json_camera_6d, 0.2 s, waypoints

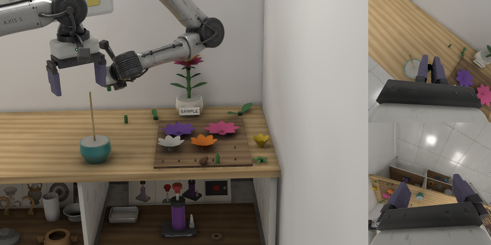R -233 -85 1336, 3 92 39, -86 23 -46, 94. L -249 -139 1990, -45 20 87, 84 -24 49, 12. Base. Camera 927, -3 -92 -39
{"right": {"position": [-0.233, -0.085, 1.336], "rotation": [0.516, 0.317, -0.795, -0.856, 0.228, -0.465], "gripper": 0.094}, "left": {"position": [-0.249, -0.139, 1.990], "rotation": [-0.309, -0.949, 0.055, 0.836, -0.244, 0.492], "gripper": 0.012}, "base": [0.000, 0.000, 0.000]}

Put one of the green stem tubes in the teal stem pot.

{"right": {"position": [-0.233, -0.085, 1.336], "rotation": [0.516, 0.317, -0.796, -0.856, 0.227, -0.465], "gripper": 0.094}, "left": {"position": [-0.270, -0.146, 1.990], "rotation": [-0.314, -0.948, 0.050, 0.824, -0.246, 0.511], "gripper": 0.000}, "base": [0.000, 0.000, 0.000]}
